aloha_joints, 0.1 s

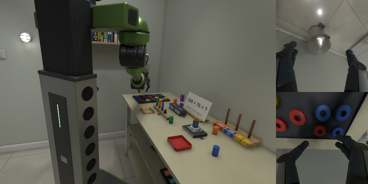R joints -23 51 51 -23 -69 -119, 768 61 851, 9 25 -96, -86 50 5, 71, tips 0 -45 146, 12 44 147, -12 44 147. L joints 32 29 52 -46 -109 -47, 442 585 643, -15 25 -96, -95 23 21, 126, tips 0 75 145, 12 -74 147, -12 -74 147. Torso joints 506. Base. Camera -537 -591 1292, 84 46 -30, 49 -87 5
[0.562, 0.498, 0.908, -0.798, -1.903, -0.814, 1.00, 0.000, 0.075, 0.145, 0.012, -0.074, 0.147, -0.012, -0.074, 0.147, -0.405, 0.882, 0.893, -0.401, -1.203, -2.071, 0.56, 0.000, -0.045, 0.146, 0.012, 0.044, 0.147, -0.012, 0.044, 0.147, 0.506, 0.000, 0.000, 0.000]

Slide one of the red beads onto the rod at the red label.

[0.562, 0.498, 0.907, -0.798, -1.902, -0.814, 1.00, 0.000, 0.075, 0.145, 0.012, -0.074, 0.147, -0.012, -0.074, 0.147, -0.405, 0.895, 0.864, -0.400, -1.200, -2.070, 0.57, 0.000, -0.045, 0.146, 0.012, 0.044, 0.147, -0.012, 0.043, 0.147, 0.506, 0.000, 0.000, 0.000]
